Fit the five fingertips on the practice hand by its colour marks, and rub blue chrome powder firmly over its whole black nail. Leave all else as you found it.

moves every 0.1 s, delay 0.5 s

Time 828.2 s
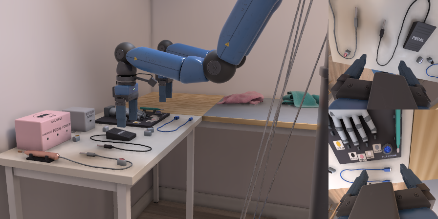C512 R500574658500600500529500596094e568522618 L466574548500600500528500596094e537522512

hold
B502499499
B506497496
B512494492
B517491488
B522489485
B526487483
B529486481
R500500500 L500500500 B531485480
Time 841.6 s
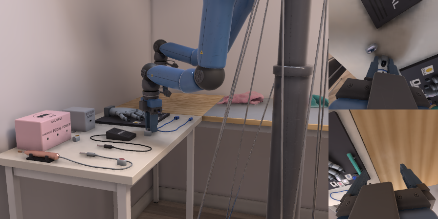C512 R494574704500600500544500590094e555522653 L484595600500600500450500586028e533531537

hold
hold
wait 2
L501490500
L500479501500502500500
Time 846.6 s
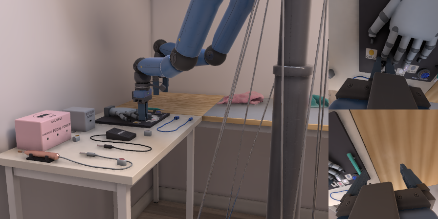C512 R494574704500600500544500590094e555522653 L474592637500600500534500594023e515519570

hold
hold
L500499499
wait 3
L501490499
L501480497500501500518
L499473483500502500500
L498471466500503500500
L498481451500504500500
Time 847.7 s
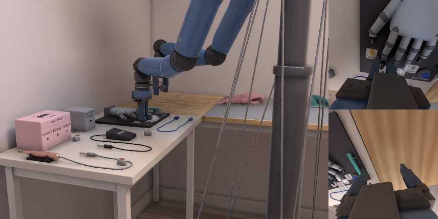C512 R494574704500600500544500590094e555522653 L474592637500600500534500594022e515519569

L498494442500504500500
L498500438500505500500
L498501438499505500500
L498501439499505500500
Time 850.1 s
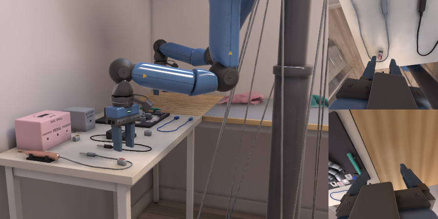C512 R494574704500600500544500590094e555522653 L466586509500600501564499577040e543532531

L498514500
L498515500
L499514499
L500510499
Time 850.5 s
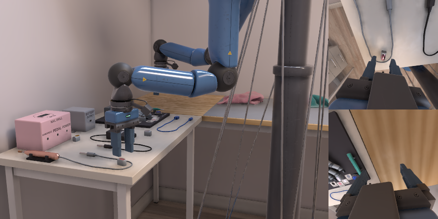C512 R494574704500600500544500590094e555522653 L466587508500600500565500576040e542532531

L500506500
hold
hold
L500499500500500501472
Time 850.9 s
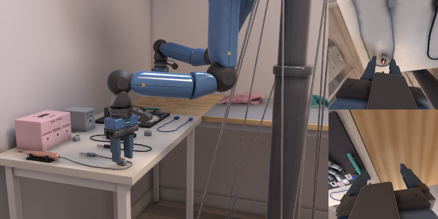C512 R494574704500600500544500590094e555522653 L465593508500600500564500577028e542532531

hold
hold
hold
hold
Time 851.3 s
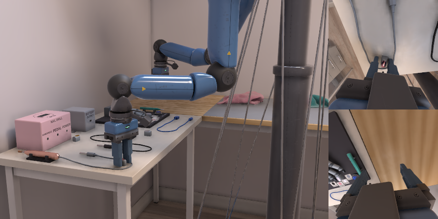C512 R494574704500600500544500590094e555522653 L465595508500600500564500577028e542532531

hold
hold
hold
L501490500
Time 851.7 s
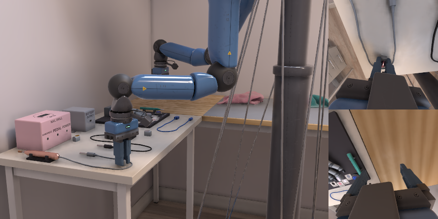C512 R494574704500600500544500590094e555522653 L465595508499600500564500577015e542532531

L501478502
L501467512500498499500
L503463525500497499500
L504475542500496500500
L505489555500496500500
L506497560500496500500
L506500561501496500500
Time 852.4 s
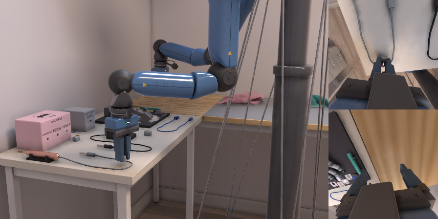C512 R494574704500600500544500590094e555522653 L466588509499600500564500577015e543532531

L506501561502496500500
L506501561501495500500
L505501561501495500500
L505500561501496500500
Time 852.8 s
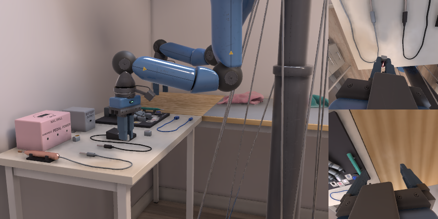C512 R494574705500600500544500590094e555522653 L468579529500600499559501581015e548531530

L506500562501496499500
L506501562501496499500
L505501561501495500500
L505500561501495500500
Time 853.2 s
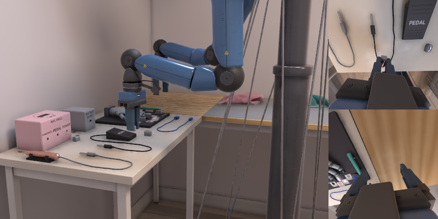C512 R494574704500600500544500590094e555522653 L471579556499600499553501585015e544532528

L506500561501496500500
L506500562501496500500
L506500562501496500500
L505500561501496500500
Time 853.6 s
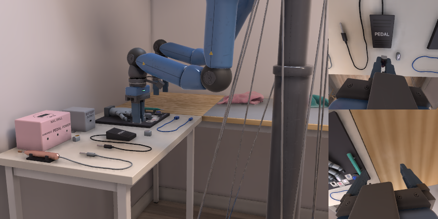C512 R494574704500600500544500590094e555522653 L474579582500600499548501588015e534532534

L505500561501495500500
L506501560501495500500
L505509551501497500500
L504517539500498500500
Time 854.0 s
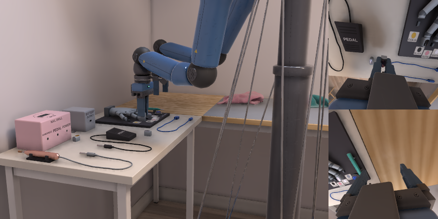C512 R494574704500600500544500590094e555522653 L477579609500600499542501591015e525529549

L502519522
L500517508501499500500
L500511501
hold
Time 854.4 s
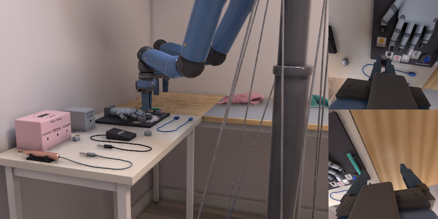C512 R494574705500600500544500590094e555522653 L480580635500600500536501593015e518521568

hold
hold
hold
L497502501
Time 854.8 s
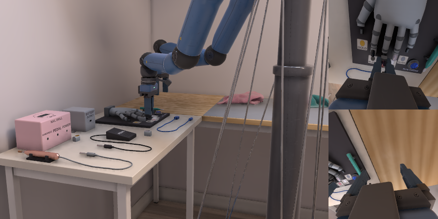C512 R494574705500600500544500590094e555522653 L481588644500600499534501594015e517518573

L495505501
L496504500
L499503499
L501503499
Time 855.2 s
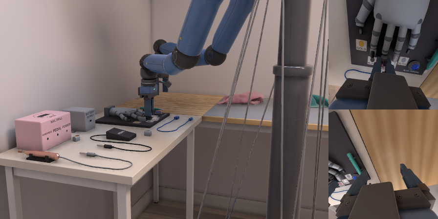C512 R494574704500600500544500590094e555522653 L481588643500600500534500594015e517518573

L502503499
L502504500
hold
L500502501
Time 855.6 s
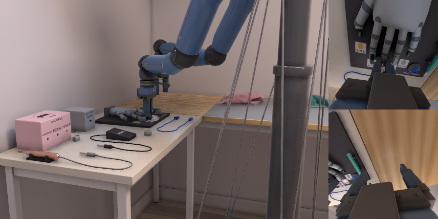C512 R494574704500600500544500590094e555522653 L479590644500600500534500594015e516517574

L499502501
L500502500
L500502500
L500502499
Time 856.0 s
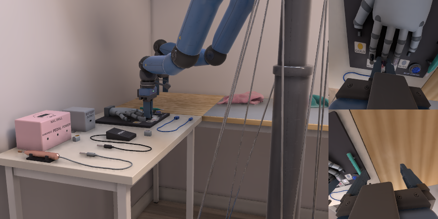C512 R494574705500600500544500590094e555522653 L480591644500600500534500594015e516517574

hold
hold
L500500500
hold
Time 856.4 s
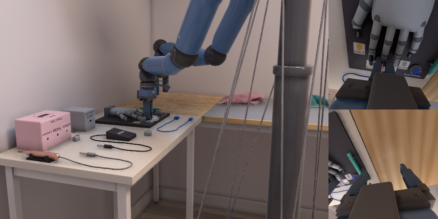C512 R494574704500600500544500590094e555522653 L479592644500600500534500594015e516517575

hold
hold
L500500500500500500510
L500500500500500500507
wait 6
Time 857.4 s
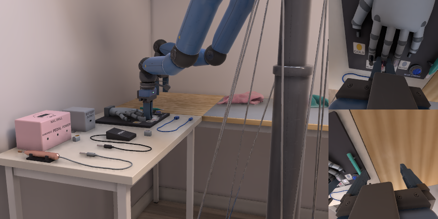C512 R494574704500600500544500590094e555522653 L479592644500600500534500594015e516517575

L500490499
L498479497500498500510
L488472486501491503500
L476470473501482506500
L466480460501477507500
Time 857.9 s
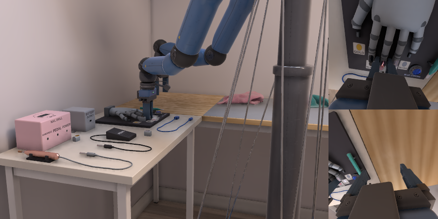C512 R494574705500600500544500590094e555522653 L479592644500600500534500594022e515517575

L459493453501474508500
L457500449499473509500
L457500449498473509500
L458500449498474508500
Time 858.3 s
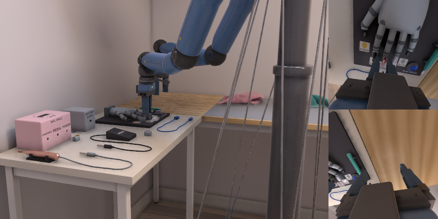C512 R494574705500600500544500590094e555522653 L476582640497600501525500597022e517521568

L458499449497474508500
L458499448496473508500
L458500448495473508500
L458500448494474508500
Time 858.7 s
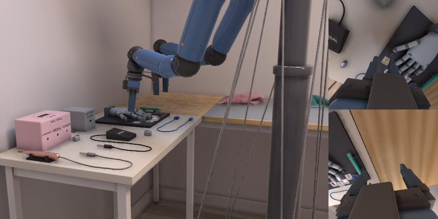C512 R494574704500600500544500590094e555522653 L460579622486599499490500600032e516524559

L460501450494474507500
L465507455494476505500
L472513463494480504500
L481515475496487503500
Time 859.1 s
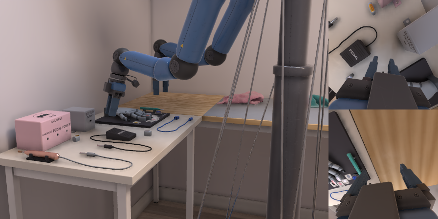C512 R494574705500600500544500590094e555522653 L438579597477596485447500585032e511525553

L489513486498494502500
L496507494
hold
L500500500
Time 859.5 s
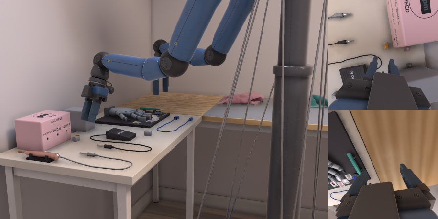C512 R494574704500600500544500590094e555522653 L422581576477592468419500559032e501521553

hold
hold
L498506502500499500493
L497513504
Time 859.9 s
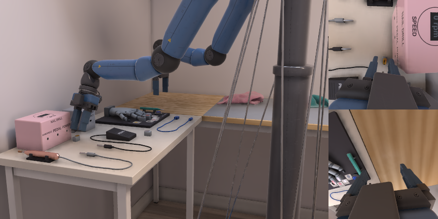C512 R494574704500600500544500590094e555522653 L417586571478591464415500552032e499520553

L498515503
L499514501
L499510501
L500506500
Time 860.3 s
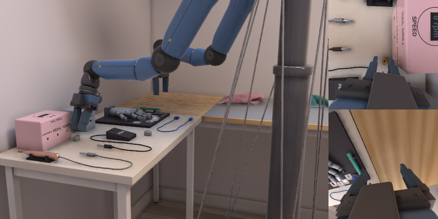C512 R494574704500600500544500590094e555522653 L417587571478591464414500551032e498519553

hold
hold
L500500500500500500475
hold
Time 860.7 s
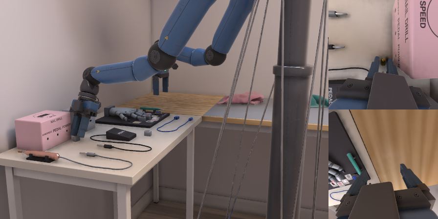C512 R494574705500600500544500590094e555522653 L416593572478590463414500551025e496517555

hold
hold
hold
hold
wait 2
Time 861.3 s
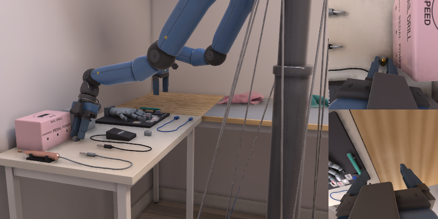C512 R494574704500600500544500590094e555522653 L416594572478590463414500551025e495517555

L501489500
L502476502500502500500
L507466511500512500500
L516463523500523500500
L527475537500529500500
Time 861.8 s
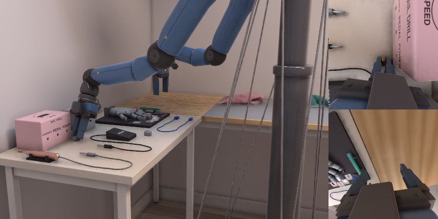C512 R494574704500600500544500590094e555522653 L416594572478590463414500551015e495517555

L534490548500532500500
L537498553499533500500
L537501553500533500500
L538501553500533499500
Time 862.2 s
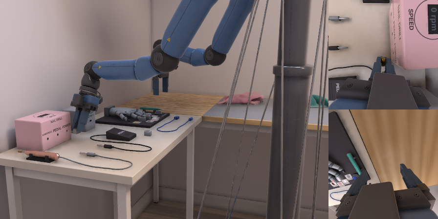C512 R494574704500600500544500590094e555522653 L418582576473591467422500562015e503522553

L539500553500532499500
L539500554501532500500
L539503552501532500500
L533509545500528499500
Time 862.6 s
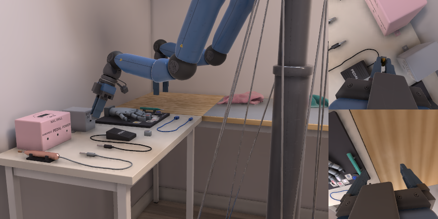C512 R494574705500600500544500590094e555522653 L434578597461590483460500592015e516526552

L526517535500521499500
L514520520501511500500
L505518507501504500500
L501511501
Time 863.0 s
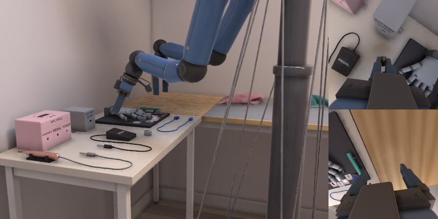C512 R494574704500600500544500590094e555522653 L451578620457590503509500600015e523528553

hold
hold
hold
hold
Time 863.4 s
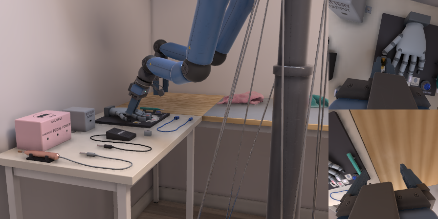C512 R494574705500600500544500590094e555522653 L461585632460590514534500594015e524527555

L498502501500499500500
L496505501
L496505500
L498504499
L500502499
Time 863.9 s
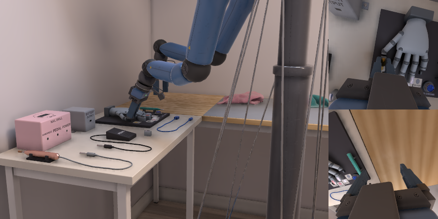C512 R494574704500600500544500590094e555522653 L461587632460591515534500594015e524527555

L502503499
L502503500
L501503501
L500504501
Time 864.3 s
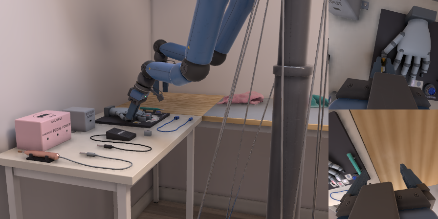C512 R494574704500600500544500590094e555522653 L460589633460591514534500594015e523527556

L499503500
L499504500
L499503500
hold
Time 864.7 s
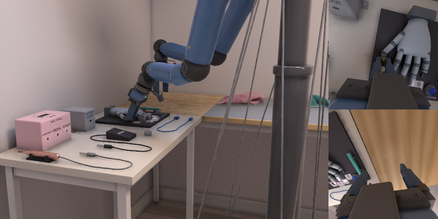C512 R494574704500600500544500590094e555522653 L460589633460590514534500594015e524527556

L500501500
hold
hold
L500501500500500500510
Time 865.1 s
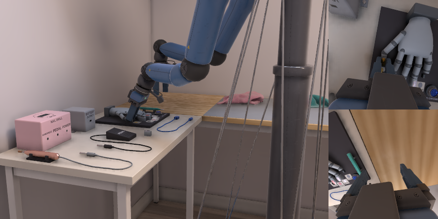C512 R494574705500600500544500590094e555522653 L460591633460591514534500594015e523527556

L500501500500500500507
hold
hold
hold
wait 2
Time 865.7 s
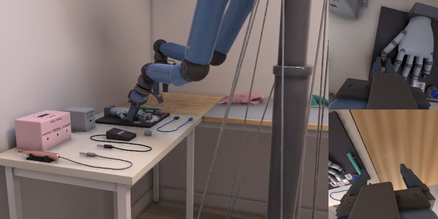C512 R494574704500600500544500590094e555522653 L460591633460591514533500594015e523527556

hold
R499500490500492500460 L500489499
R498501479500482500460 L500477497500500499538
R497501464500471500460 L499467487499500497500
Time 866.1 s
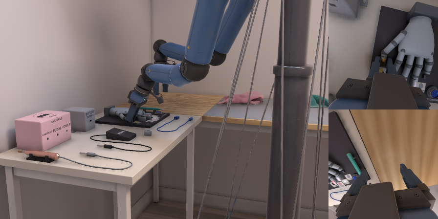C512 R494574704500600500544500590094e555522653 L460591633460591514534500594022e523527556

R496502452500462500500 L498464474498500494500
R495502445500457500500 L495475458497500492500
R495502443500455500460 L493490445496500491500
R495502443500454500500 L493499439496500491500
R495503444499454500500 L493501438497500491500
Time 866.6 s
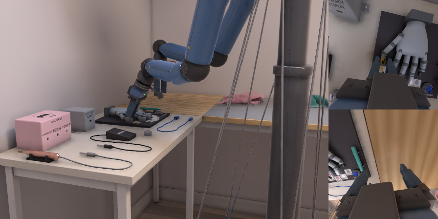C512 R493574696500600500519500598094e557524648 L460582630462591514534500594022e524527554

R495503444499454500500 L493501438497500491500
R495502444500454500500 L494501439496500491500
R495502443500454500500 L494501439496499491500
R496503443499454500500 L493501439496499491500
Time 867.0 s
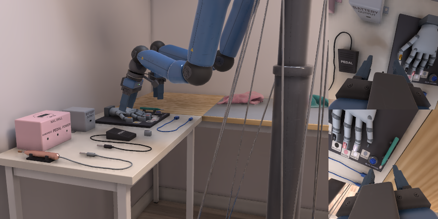C512 R490575671500600501452499588047e562528638 L457575608474596509534500594060e525530544

R495503444499454500500 L494501444496500491500
R494502444499454500500 L495501453497500493500
R494502444499454500500 L496501466498500495500
R495503444500454500500 L497500478498500496500
